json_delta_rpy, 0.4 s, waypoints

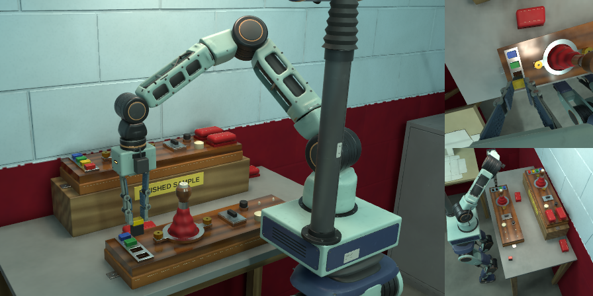R 305 407 172, -1 -1 -100, 1 -100 1, 29. Base. Camera -780 907 751, 77 -55 -32, -57 -82 3

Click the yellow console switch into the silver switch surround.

{"arm": {"position": {"x": -1.0, "y": 0.7, "z": -37.1}, "rotation": {"roll": 0.7, "pitch": -0.6, "yaw": 0.1}, "grip": 0.15}, "base": {"forward": 0.0, "left": 0.2, "turn_left": 0.0}}
